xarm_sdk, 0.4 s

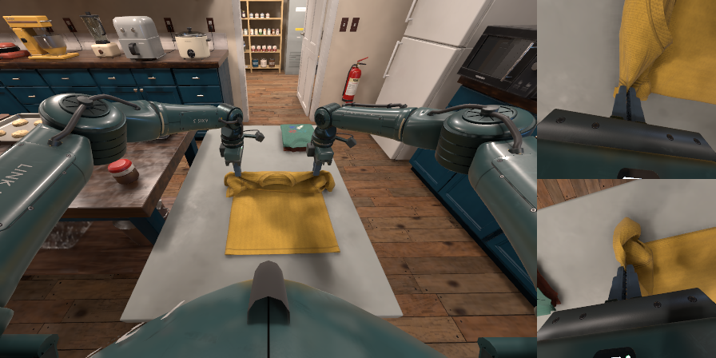R 599 -172 871, 1 -2 -100, -100 -2 -1, 3. L 595 110 871, -1 0 -100, -100 -1 1, 4. Base. Head 0 44. Camera 111 0 1303, 72 0 -69, 0 -100 0
right.set_servo_cartesian([598.7, -172.3, 870.9, -179.7, -0.9, -88.8])
right.set_gripper_position(26)
left.set_servo_cartesian([594.9, 109.9, 870.5, 179.7, 0.0, -89.4])
left.set_gripper_position(28)
base.move(0.0, 0.0, 0.0)
head.move(0.0, 44.0)

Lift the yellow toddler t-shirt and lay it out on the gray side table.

right.set_servo_cartesian([607.8, -173.1, 858.3, -179.6, -1.0, -88.9])
right.set_gripper_position(0)
left.set_servo_cartesian([603.4, 110.0, 858.4, 179.8, 0.1, -89.4])
left.set_gripper_position(0)
base.move(-0.2, 0.0, 0.0)
head.move(0.0, 44.2)
